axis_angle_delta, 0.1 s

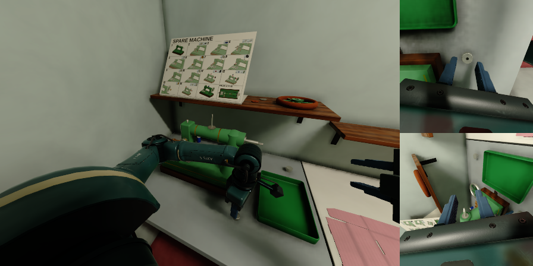R 475 -32 1065, 72 48 -50, -41 -29 -86, 37. L 378 167 844, -1 0 -100, -100 -7 1, 37. Base. Head 44 27. Camera 95 64 1268, 64 62 -46, 70 -72 0

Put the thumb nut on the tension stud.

left position: -0.1 -0.1 -1.6; rotation: -0.77 -0.64 -0.03 0.4
base: 0.0 0.0 0.0
head: -0.1 0.0
